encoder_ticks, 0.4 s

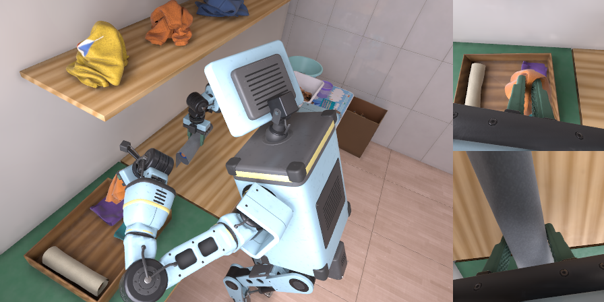R joints 114 31 -85 101 -92 94 -25, 500 -119 184, -1 0 -100, -100 -9 1, 50. L joints 132 74 -81 134 69 -81 51, 492 315 356, 71 0 -70, -12 -98 -13, 11. Torso joints 399. Base. Camera -71 759 1149, 31 -65 -69, -85 -51 10
3340,2398,1086,3193,998,3119,1761,50,3546,2891,1122,3575,2830,1128,2627,11,399,0,0,2048

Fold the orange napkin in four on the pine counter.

3340,2399,1087,3195,999,3120,1761,44,3547,2891,1123,3576,2830,1127,2628,6,399,0,3,2048
